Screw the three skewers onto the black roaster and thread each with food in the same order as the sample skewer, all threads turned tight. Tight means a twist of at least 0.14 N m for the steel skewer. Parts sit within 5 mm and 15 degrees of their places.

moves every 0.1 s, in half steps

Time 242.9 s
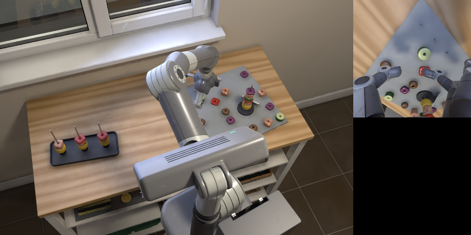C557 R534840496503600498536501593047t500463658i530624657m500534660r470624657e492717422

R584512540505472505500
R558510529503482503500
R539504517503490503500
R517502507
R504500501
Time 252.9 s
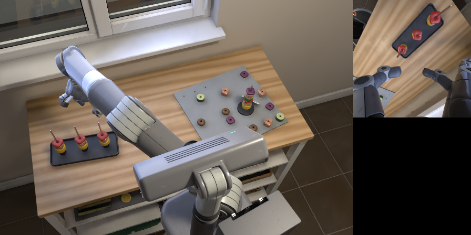C557 R412797450500600500418500557048t500463658i530621660m500534660r470625657e470699375

hold
hold
Rt500494507m500507506
Rt500478517m500524516
Rt500460519m500543518
Rt500455510m500545509
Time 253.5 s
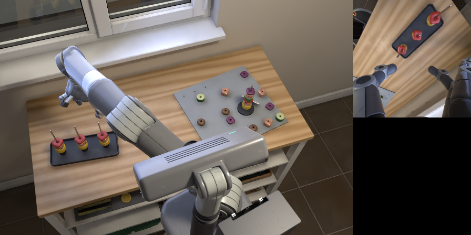C557 R412796450500600500418500557095t500442675i530621660m500561677r470625657e470699375

Rt500466501m500529501
Rm500513499
Rt500493498
Rm500501500
R504500501t500503500i500504497m500496500
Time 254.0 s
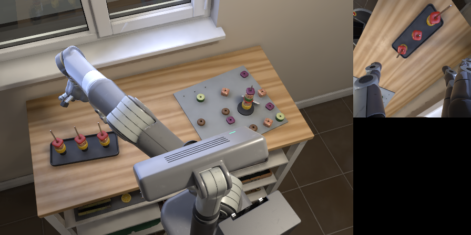C557 R412796450500600500418500557152t500408676i530621660m500591678r470625657e470699375

R519504507t500512500m500488500
R536510518t500512500m500489500
R560516531t500510499m500490499e512490508
R579524538t500507499m500490499
R595532547t500507500m500489500
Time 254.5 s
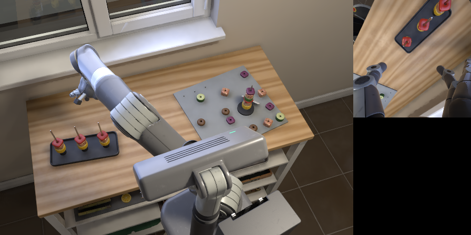C557 R425800456500600500418500557128t500422676i530625657m500574678r470625657e474697377

R610536553t500506500m500488500
R613536556501500502500t500507500m500488500
R613538556t500507500m500488500e528494535
R614538554t500508500m500488500e523500537
R613538556502502501500t500508500m500488500e527502543
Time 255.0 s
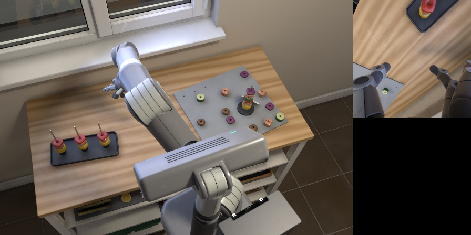C557 R456811471499600501418498557100t500432676i530625657m500555678r470625657e482695387

R613538556t500509500m500488500e530506548
R614540554501500502500t500509500m500488500e529510552
R614540554t500510500m500488500
R613538556502500501500t500510500m500495500
R613538556t500510500m500496500
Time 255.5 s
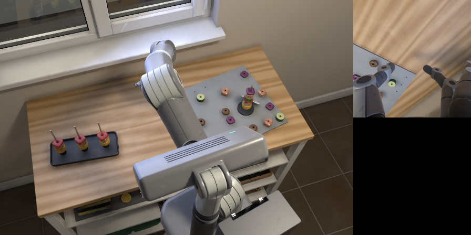C557 R488822486497600501418497557070t500445676i530625657m500539678r470625657e491698403

R611540556502500501500t500511500
R611540556t500511500e542530559
R610538553504500501500t500502500e544534558
R599534546t500502499i500498502m500494499r500499501e544532552
R582528540502502501500t500504500i500500499m500499500r500500499e540528544
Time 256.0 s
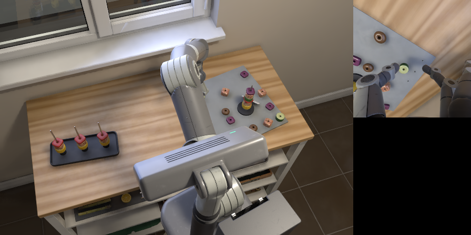C557 R516832499496600502418496557059t500455676i530625657m500537678r470625657e504707420

R558520531t500505500i500500499e530522533
R538512519502500501500t500505500i500501499r500501499e519514520
R521506508t500502499i500501500m500498499r500503498
Rt500502500m500501500r500505496
Rr500503498
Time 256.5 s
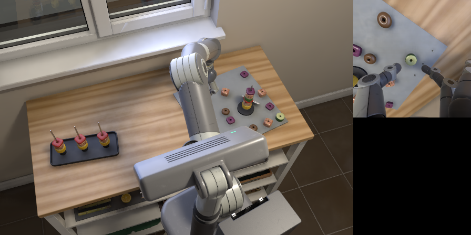C557 R528836505496600503418495557051t500460676i530625657m500535678r470624658e509711425

hold
R500502500
R500516500
R500532500
R500546500
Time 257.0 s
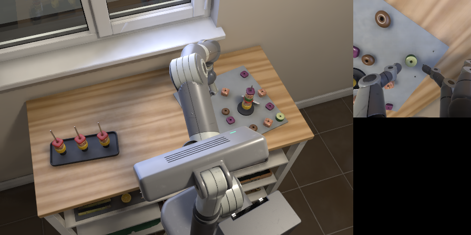C557 R528840505496600503418495557052t500461676i530624657m500536678r470625657e509713426

R499552502t500504500m500496500
R500544500t500505500m500495500
R500530500t500505500m500495500
R499514498t500505500m500495500
Rt500505500m500495500
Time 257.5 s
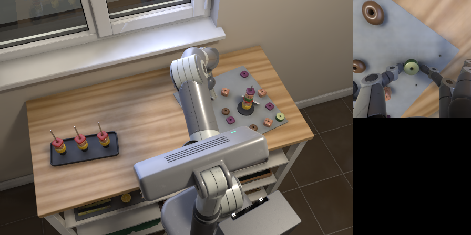C557 R528850505496600503418495557041t500466676i530624657m500531678r470625657e509718430

Rt500505500m500495500
Rt500502500m500499500
Rt500503499m500496499r500499501
Rt500506498i500497503m500491497r500494505
R500500500t500508497i500492507m500488496r500493506
R500488500t500507498i500491507r500492506
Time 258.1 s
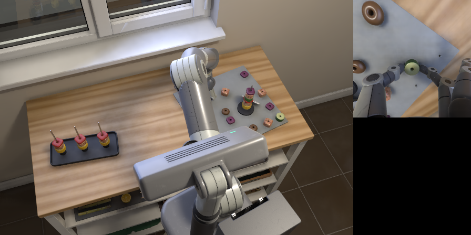C557 R528850505496600503418495557035t500469675i530620662m500527677r470619662e509718430

R498474499t500507498i500491507m500488497r500492506
R486466492i500492506r500492506
R470464481i500492505r500492505
R448458469i500493505r500492505e468464460
R429452455i500494503r500492505e459458447
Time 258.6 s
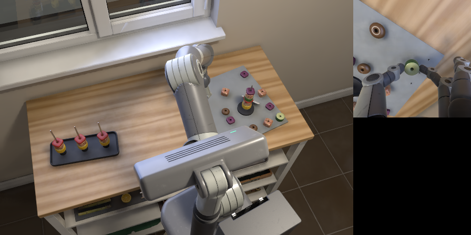C557 R519839500496600503418494557034t500469675i530607670m500527678r470607670e505710423

R412446444i500495503r500492505e456452436
R403442440i500497501r500492504e455450429
R399444439i500496502r500493503e460454427
R397446436e465460426
R397448436i500495502r500497502e468464427
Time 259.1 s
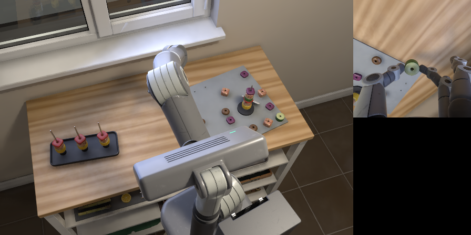C557 R491824483496600504418494557034t500469675i530601674m500527678r470597675e494697403

R395448436e474468428
R395450436i500496502r500498501e478474431
R395452436i500497501e481478434
R395452436e484482439
R395454436e485486444
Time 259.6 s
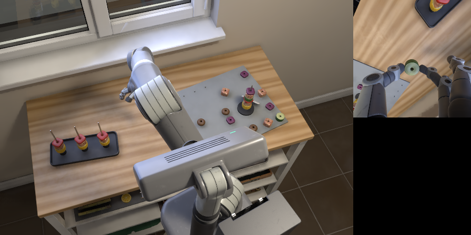C557 R465811468496600504418494557034t500469675i530595676m500527678r470594677e488689384

R395458436e485490450
R394460435e484494454
R392462435e481498457
R395466436e479504463
R406476441e478508469
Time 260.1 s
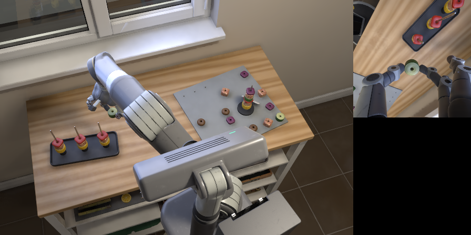C557 R432799448496600503418495557034t500469675i530595676m500527678r470594676e483688371

R418484450
R441490465
R461494477
R482498489
hold
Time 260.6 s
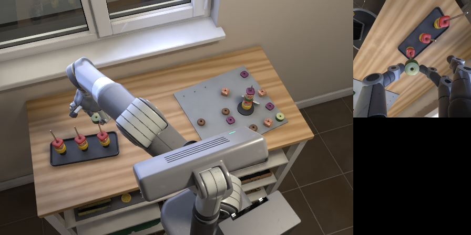C557 R420798441496600503418495557034t500469675i530595676m500527678r470594676e479690367

hold
hold
R500512500
R501526498
R501534498
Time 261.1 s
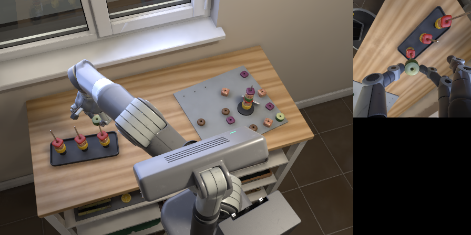C557 R420802441496600503418495557034t500469675i530595676m500527678r470594676e478691367

R500534500
R502534501
R502536501
R502542501
R500550500
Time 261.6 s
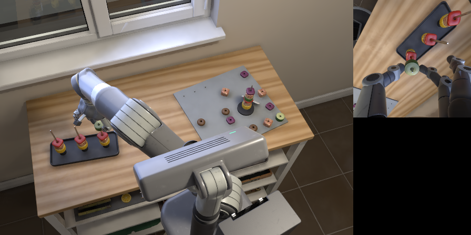C557 R420813441496600503418495557034t500469675i530595676m500527678r470594676e474694369

R500560500e473524507
R500564500t500505499m500491498
R500556500t500502500m500497500
R502540501t500499500m500501500
R502518501t500498500m500502500
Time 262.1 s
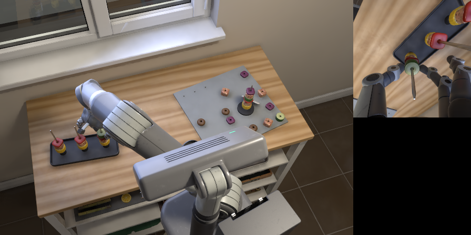C557 R420827441496600503418495557037t500468676i530595676m500529678r470594676e468700372

R501504498t500497500m500503500
Rt500496500m500504500
R500500500t500493500i500514493m500507500r500515492
Rt500495500i500517491r500517491
R500496500i500517490r500517490
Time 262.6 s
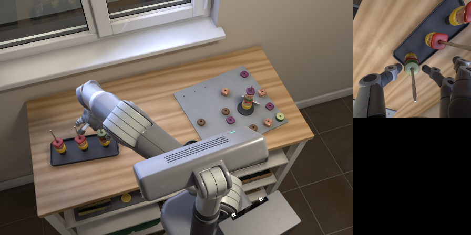C557 R420827441496600503418495557050t500462676i530606671m500535678r470606671e468700372

R500482500i500516489r500516489
R502468501i500513490r500513490
R507470504i500509493r500509493
R514478508
R533488517i500502498r500502498
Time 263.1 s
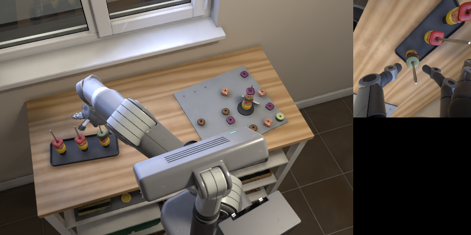C557 R422821442496600503418495557052t500461676i530624657m500537678r470624658e471697371

R553496525r500501499
R578502532
R599506538e533482524
R611508541e535482524
R618510539
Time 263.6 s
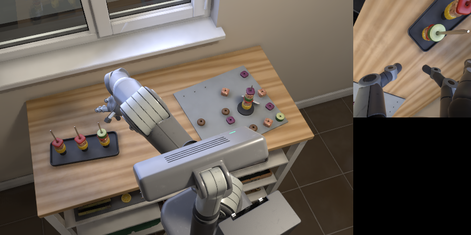C557 R448822452495600503418494557052t500461676i530624657m500537678r470625657e480692377

R621512534
R622514530
R624514526
R622514524e540490528
R623514520e538492527
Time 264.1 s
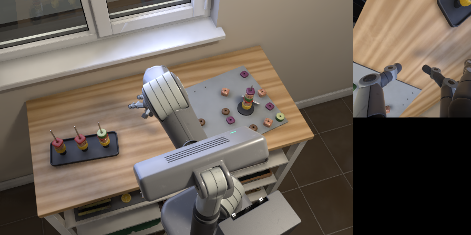C557 R483826459495600503418494557052t500461676i530624657m500537678r470625657e493687386

R624514516e541492530
R625514512e545494531
R626516508e545496531
R624516503e547498532
R625516499e550498530
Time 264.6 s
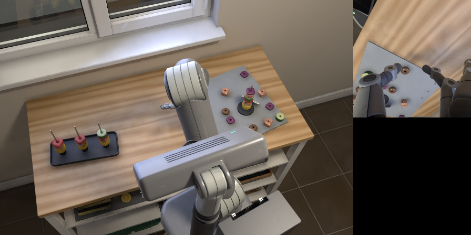C557 R518830460495600503418495557052t500461676i530624657m500537678r470625657e506686395

R626516496e550502530
R625516491e552502531
R624516487e554504530
R618514485
R604512483
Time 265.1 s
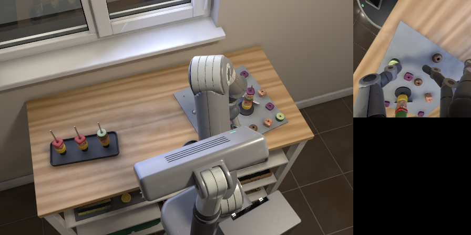C557 R552834457495600503418494557052t500461676i530624657m500537678r470625657e522687403

R588512483
R563508484
R541504488
R521502493
hold
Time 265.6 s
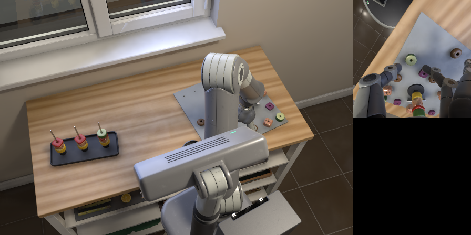C557 R565836453496600503418495557052t500461676i530624657m500537678r470625657e531688405

hold
hold
R499516502
R499534502
R499548502
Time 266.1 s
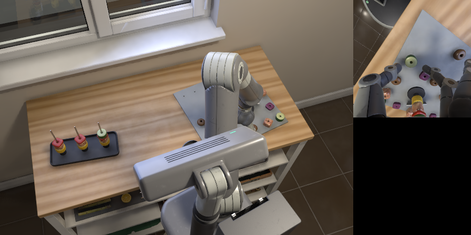C557 R565840454496600503418495557052t500461676i530624657m500537678r470625657e531690408

R499552502t500504500m500496500
R500542500t500505500m500495500
R500528500t500505500m500495500e505516520
R501514498t500505500m500495500
R498504499t500505500m500495500
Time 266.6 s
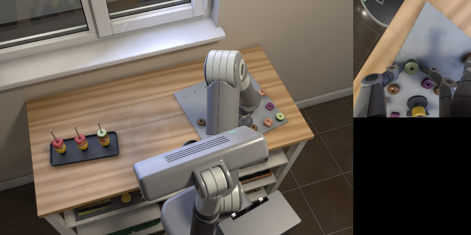C557 R565850454496600503418495557040t500467676i530624657m500530678r470625657e533695415

Rt500505500m500495500
Rt500505500m500495500
Rt500502499m500497499
Rt500504499i500496504m500492498r500496503
R500500500t500507498i500493506m500488496r500493506
R500488500i500493506r500493506
R500474500t500509498i500492506m500488497r500492506
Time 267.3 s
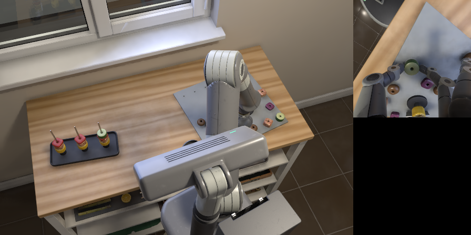C557 R564850454496600503418495557035t500469676i530620661m500527678r470620661e533695415

R500462500i500492506m500489497r500492506
R498460501i500492506r500492506
R488466507i500492505r500492505
R475476516i500492505r500492505
R453478526i500493504r500493504
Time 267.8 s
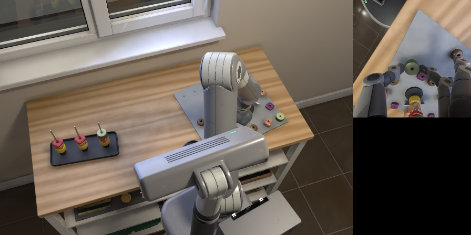C557 R562839455496600503418495557034t500470676i530607671m500527678r470606671e529690408

R430476535i500493504r500493504
R408472541
R393470543i500496502r500496502e437500480
R385468541e436500478
R382468536i500497501r500497501e442500476
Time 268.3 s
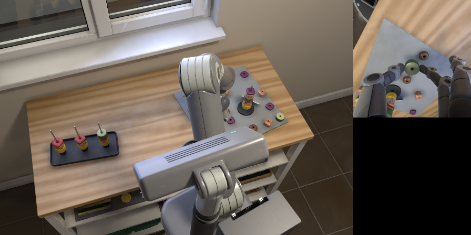C557 R539833466496600503418495557034t500470676i530599675m500527678r470599675e514689403

R380468527e447500475
R378470522i500497501r500497501e449502473
R377470516e454502473
R377470509e456502473
R377468503e458502472
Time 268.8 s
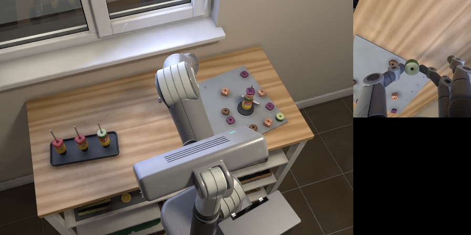C557 R502823473496600503418495557034t500470676i530595676m500527678r470595676e499689396

R376468497e459504470
R378470491e461506470
R378470485e462506471
R379470479e463506469
R381470473e465508469
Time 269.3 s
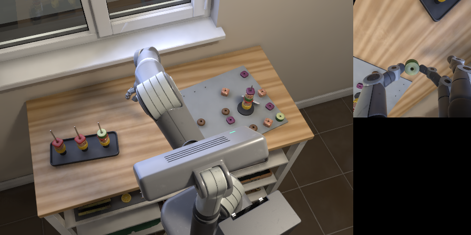C557 R467814470496600503418495557034t500470676i530595676m500527678r470595676e488691387

R381470467e467508470
R382472461e467510470
R386472456e467510468
R387472452e467512468
R388472446e469512469
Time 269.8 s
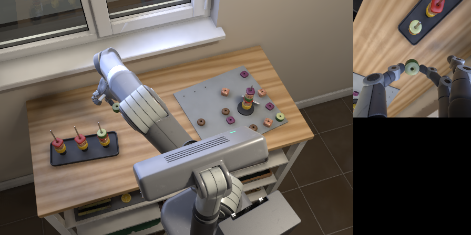C557 R434806459496600503418495557034t500470676i530595676m500527678r470595676e478694378

R390474440e469514469
R395474436e470514467
R400476433e471516469
R411480438e475516472
R427484449
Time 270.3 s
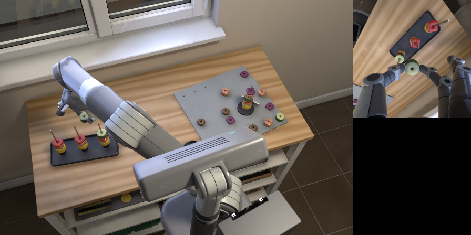C557 R405799442496600503418495557034t500470676i530595676m500527678r470595676e470698369

R448490463
R465494476
R482498489
hold
hold
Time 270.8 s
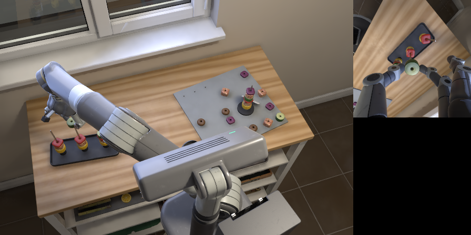C557 R396798436496600503418495557034t500470676i530595676m500527678r470595676e467700367

R502498501
R500500500
R500514500
R502526499
R502532501
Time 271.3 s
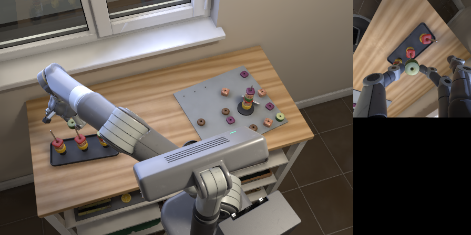C557 R397800436496600503418495557034t500470676i530595676m500527678r470595676e466701368

R502534501
R502534501
R500536500
R500542500
R500550500
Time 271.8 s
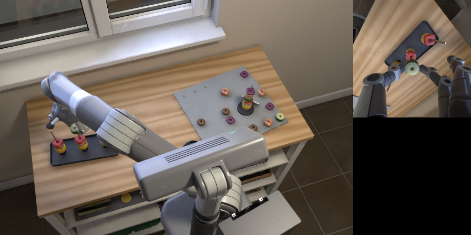C557 R397811436496600503418495557034t500470676i530595676m500527678r470595676e463704369

R501560498
R500566500t500506498i500499500m500491498e479526502
R502556501t500502499i500499500m500497499e481524501
R500538500t500499500i500501500m500501500
R502518501t500498500i500501500m500502500
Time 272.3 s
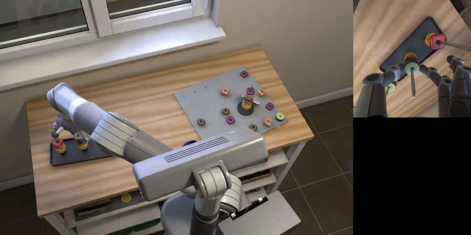C557 R397826436496600503418495557036t500469676i530595676m500528678r470595676e459710370

Rt500497500m500503500
Rt500496500m500504500
R501500498t500493500i500514492m500507500r500514492
Ri500519489r500517491
R500494500i500519488r500516490
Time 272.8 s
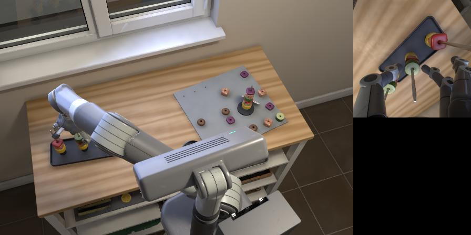C557 R397827436496600503418495557048t500463676i530603672m500535678r470602672e459710370

R500476500i500516489r500515490
R500456500i500511492r500513490
R500434500i500506495
R502422501i500503498r500503497
R502420501r500504496
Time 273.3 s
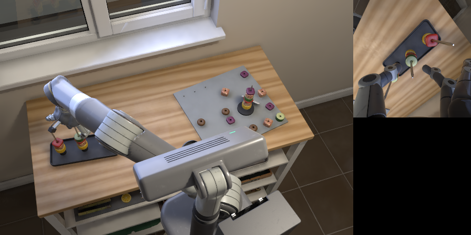C557 R397813436495600503418494557053t500461676i530624658m500537678r470621661e463704369

R504432501
R508454502
R519474505i500501499
R543484510e521478493
R567486514
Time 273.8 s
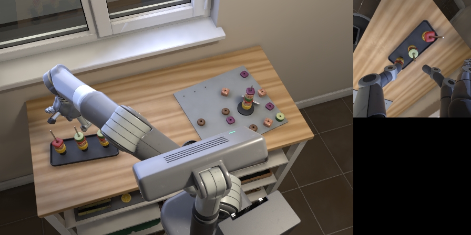C557 R400802437496600503418495557053t500461676i530623658m500537678r470621661e469698367

R590486519
R611488525i500502498
R624488526
R626490525
R626492525e560464500
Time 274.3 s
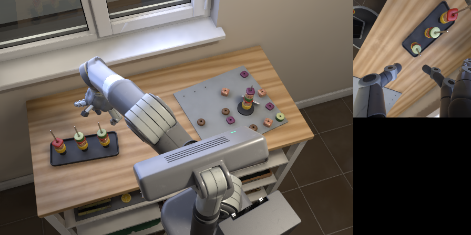C557 R433798443495600503418494557053t500461676i530623659m500537678r470621661e486685368

R628494525e558468500
R628494525e559472504
R627494527
R627496527
R627498527
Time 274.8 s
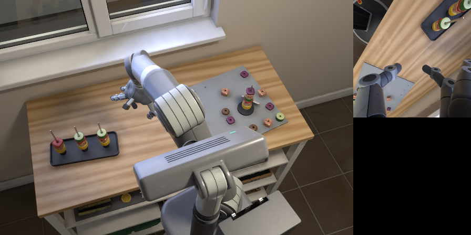C557 R469797450495600503418494557053t500461676i530623659m500537678r470621661e504677368

R627498527
R627500527
R628502525
R627504527t500501500e521498514
R625504527e514502518
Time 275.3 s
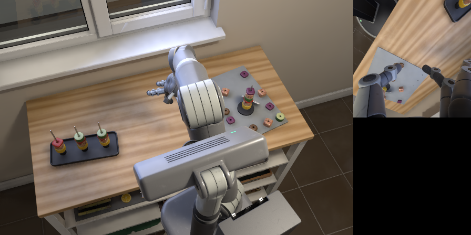C557 R505797457495600503418494557053t500461676i530623659m500537678r470621661e515675371

R625506527501504498500e511504526
R627508527501508498500e507506533
R627508527501512498500e505510543
R625510527500520500500e503516549
R626514525500528500500
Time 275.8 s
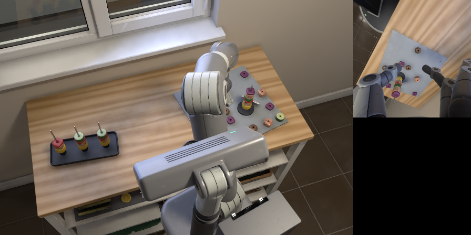C557 R540799463495600503424494565052t500461676i530623659m500537678r470621661e517677382

R628516525501534498500
R625518527501538498500
R625522527501542498500
R625526527501544498500
R624530524501544498500e525548582
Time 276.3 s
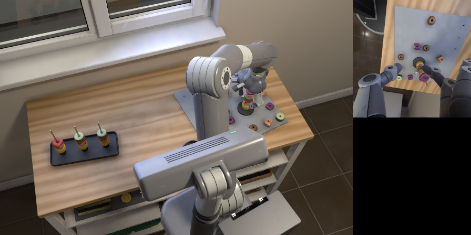C557 R576805470497600504453495588052t500461676i530623659m500537678r470621661e522687402

R622534524502544499500e533554582
R618542524502542499500
R616552524502540499500
R608564524502538499500
R590572521502534499500
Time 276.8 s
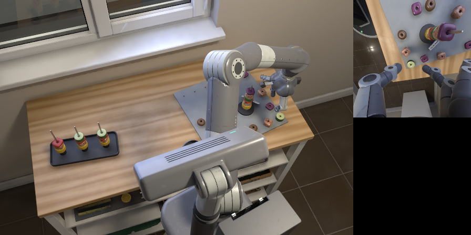C557 R609818476499600504492495600052t500461676i530623659m500537678r470621660e537704424

R564576516502526499500e536568549
R541572509503518497500e522558539
R519558505503512497500e514536523
R507538504502508499500
R501516502
